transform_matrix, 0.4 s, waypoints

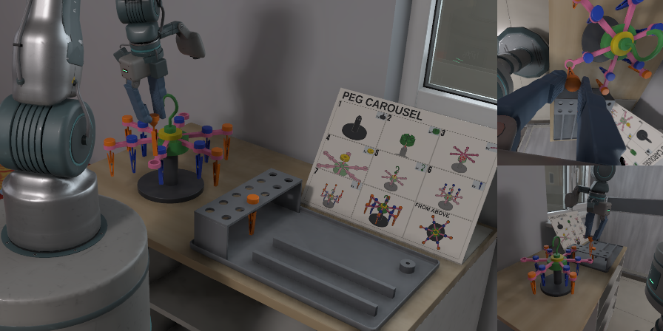R 472 74 260, 14 -7 -99, 93 -34 16, 24. Base. Camera -744 -704 835, 82 37 -44, 43 -90 3
matrix: 0.348 0.927 0.143 0.472 0.937 -0.342 -0.067 0.074 -0.013 0.157 -0.987 0.260; gripper: 0.024
base: 0.000 0.000 0.000

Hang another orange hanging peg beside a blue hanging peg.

matrix: 0.345 0.928 0.143 0.473 0.938 -0.346 -0.021 0.073 0.030 0.141 -0.990 0.223; gripper: 0.023
